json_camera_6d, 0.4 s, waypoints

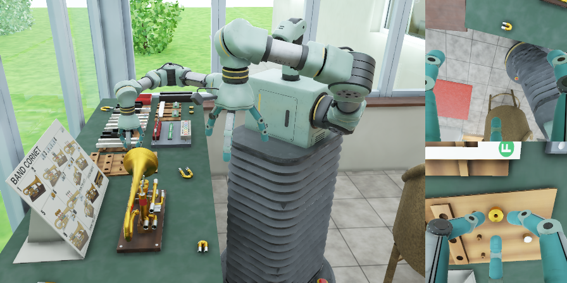R -345 20 1544, 0 91 42, 90 19 -40, 36, tips 0 -26 147, 23 13 147, -23 13 146. L 51 -2 883, 0 90 43, -73 -29 62, 142, tips 0 82 147, 71 -41 147, -71 -41 147. Base. Camera 735, 0 -90 -43
{"right": {"position": [-0.345, 0.020, 1.544], "rotation": [0.444, -0.380, 0.811, 0.896, 0.188, -0.402], "gripper": 0.036, "thumb": [0.000, -0.026, 0.147], "index": [0.023, 0.013, 0.147], "middle": [-0.023, 0.013, 0.146]}, "left": {"position": [0.051, -0.002, 0.883], "rotation": [-0.686, 0.309, -0.659, -0.728, -0.293, 0.620], "gripper": 0.142, "thumb": [0.000, 0.082, 0.147], "index": [0.071, -0.041, 0.147], "middle": [-0.071, -0.041, 0.147]}, "base": [0.000, 0.000, 0.000]}

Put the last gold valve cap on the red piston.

{"right": {"position": [-0.345, 0.049, 1.557], "rotation": [0.452, -0.375, 0.809, 0.892, 0.201, -0.405], "gripper": 0.026, "thumb": [0.000, -0.022, 0.147], "index": [0.018, 0.010, 0.147], "middle": [-0.020, 0.011, 0.147]}, "left": {"position": [0.050, -0.002, 0.884], "rotation": [-0.686, 0.308, -0.659, -0.728, -0.294, 0.619], "gripper": 0.142, "thumb": [0.000, 0.082, 0.147], "index": [0.071, -0.041, 0.147], "middle": [-0.071, -0.041, 0.147]}, "base": [0.000, 0.000, 0.000]}
